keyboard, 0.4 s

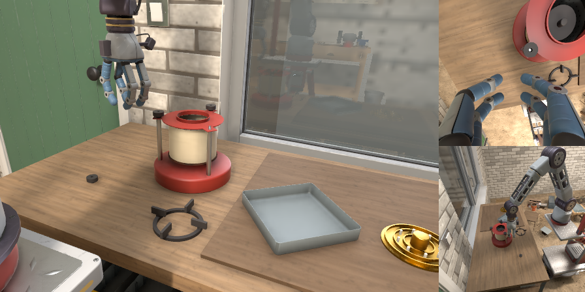R -210 191 712, 0 100 0, 81 0 -59, 30, tips 19 -23 147, 18 23 147, -18 23 147, -18 -23 146. Camera 402, 1 39 92, 100 -4 0

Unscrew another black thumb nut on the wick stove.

> d46 r7 w20 e37 x1
